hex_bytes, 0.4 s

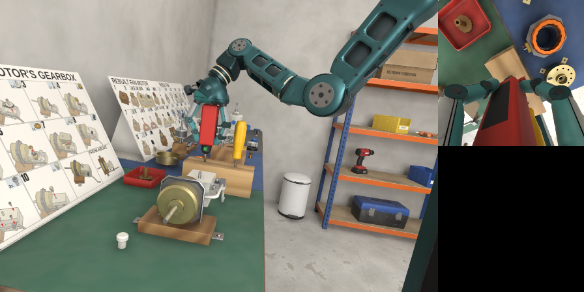R -15 137 771, 1 100 -2, 93 0 37, 39, tips 0 -29 152, 20 12 151, -27 16 152. Camera 1077, 3 20 98, 99 -13 0

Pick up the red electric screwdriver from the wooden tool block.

7FB7FB5FF800800800D608008008008008008008007F3800
